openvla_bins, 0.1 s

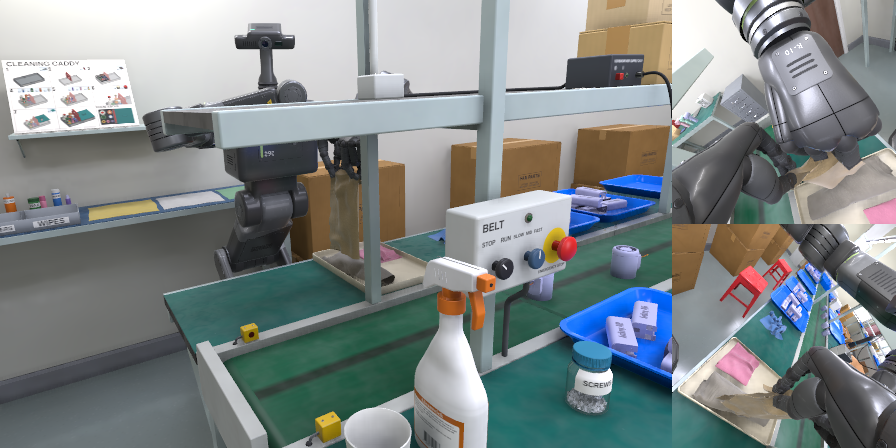R 2 -136 1190, 13 98 13, 87 -17 47, 0, tips 14 34 126, 23 47 125, 9 51 127, -10 43 56, -22 42 51. L 43 -120 1118, 3 95 30, 82 -20 55, 0, tips 16 -31 124, 23 -45 124, 7 -45 124, -10 -43 56, -22 -42 51. Base. Camera 461, -5 -96 -27

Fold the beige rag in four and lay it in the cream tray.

140 126 133 128 128 128 0 128 128 128 128 128 128 128 128 128 128 128 128 128 128 128 140 126 133 128 128 128 0 128 128 128 128 128 128 128 128 128 128 128 128 128 128 128 128 128 128
